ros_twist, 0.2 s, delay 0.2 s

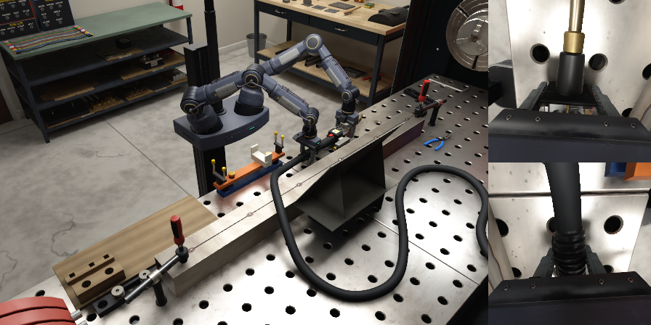R 490 122 876, -1 -1 -100, -100 -7 1, 48. L 470 431 877, 0 -1 -100, 100 6 0, 77. Base. Camera 1505 -1093 1988, -63 51 -59, 64 77 -2

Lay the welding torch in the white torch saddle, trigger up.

right_twist: {linear: {x: 0.000, y: -0.006, z: 0.195}, angular: {x: 0.00, y: 0.00, z: 0.00}}
right_gripper: {position: 0.038}
left_twist: {linear: {x: 0.001, y: -0.004, z: 0.202}, angular: {x: 0.00, y: 0.00, z: 0.00}}
left_gripper: {position: 0.067}
cmd_vel: {linear: {x: 0.000, y: 0.000}, angular: {z: 0.00}}
